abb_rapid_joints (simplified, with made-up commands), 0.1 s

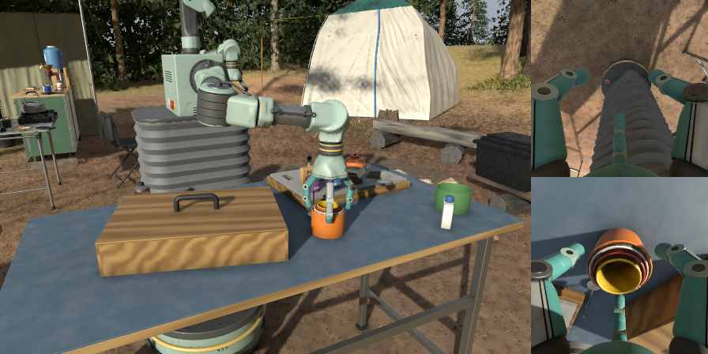R joints 104 110 -111 95 -126 99 -43, 209 -664 69, 0 0 -100, -100 2 0, 101, tips 0 -59 147, 51 29 147, -51 29 147. L joints 114 83 -94 132 -121 129 -12, 303 385 241, 0 1 -100, 96 -28 0, 85, tips 0 51 147, 44 -26 146, -44 -25 147. Torso joints 356. Base. Camera -294 -1436 462, 37 87 -32, 92 -39 -2
T_ROB_R: MoveAbsJ [104.4,110.2,-111.3,95.2,-126.1,99.1,-43.0], v10, fine, tool0;
T_ROB_R: g_MoveTo 101.4;
T_ROB_R: Set_thumb [0.0,-58.8,146.7];
T_ROB_R: Set_index [50.7,29.4,146.8];
T_ROB_R: Set_middle [-51.0,29.2,146.7];
T_ROB_L: MoveAbsJ [113.8,83.0,-93.5,132.3,-120.8,129.1,-11.9], v10, fine, tool0;
T_ROB_L: g_MoveTo 85.5;
T_ROB_L: Set_thumb [0.0,50.9,146.6];
T_ROB_L: Set_index [43.9,-25.6,146.4];
T_ROB_L: Set_middle [-43.8,-25.0,147.0];
Set_torso [355.8];
Set_base [0.0,0.0,0.0];

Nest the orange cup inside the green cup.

T_ROB_R: MoveAbsJ [104.4,110.3,-111.3,95.3,-126.1,99.1,-43.1], v10, fine, tool0;
T_ROB_R: g_MoveTo 96.7;
T_ROB_R: Set_thumb [0.0,-52.8,146.7];
T_ROB_R: Set_index [47.7,27.4,146.8];
T_ROB_R: Set_middle [-48.0,27.2,146.7];
T_ROB_L: g_MoveTo 86.1;
T_ROB_L: Set_thumb [0.0,51.4,146.6];
T_ROB_L: Set_index [44.2,-25.9,146.4];
T_ROB_L: Set_middle [-44.2,-25.1,147.0];
Set_base [0.0,-0.1,0.0];
